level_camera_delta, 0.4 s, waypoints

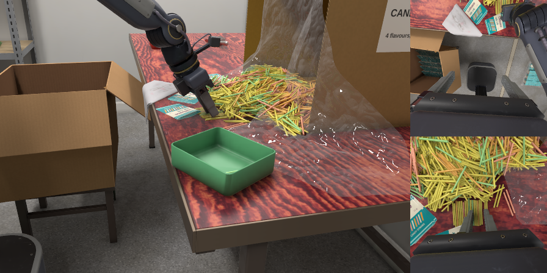R 23 307 840, 47 87 17, 40 -4 -91, 24. L -252 15 906, 0 100 0, 24 0 -97, 110. Camera 327, 1 41 91, 100 -3 0

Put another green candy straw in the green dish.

R466501486500500500501 L500500500
